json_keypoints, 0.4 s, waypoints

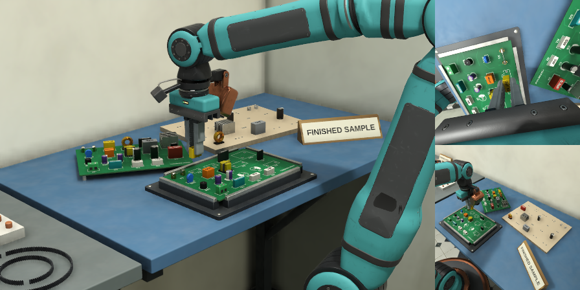R 412 58 83, 0 0 -100, 100 -8 0, 12. Base. Camera -585 1161 601, 61 -72 -33, -77 -64 -1
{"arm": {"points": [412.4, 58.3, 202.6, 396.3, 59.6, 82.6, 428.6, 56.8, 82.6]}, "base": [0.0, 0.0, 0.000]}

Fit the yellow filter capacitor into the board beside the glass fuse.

{"arm": {"points": [412.6, 57.7, 194.2, 398.5, 58.8, 74.2, 426.6, 56.4, 74.2]}, "base": [0.1, 0.0, 0.000]}
